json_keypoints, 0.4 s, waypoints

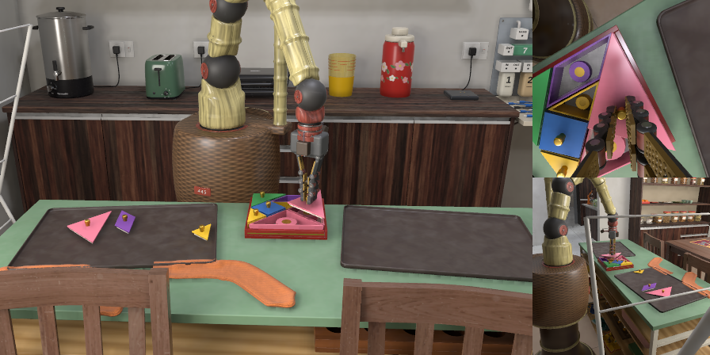R 362 414 82, 0 0 -100, 14 99 0, 11. Base. Camera 1719 811 675, -87 -33 -36, -36 93 0
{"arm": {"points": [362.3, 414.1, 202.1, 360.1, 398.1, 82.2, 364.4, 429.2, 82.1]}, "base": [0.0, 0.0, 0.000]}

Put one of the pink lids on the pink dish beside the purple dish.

{"arm": {"points": [360.7, 414.2, 193.0, 358.8, 404.7, 73.0, 361.6, 424.6, 73.0]}}
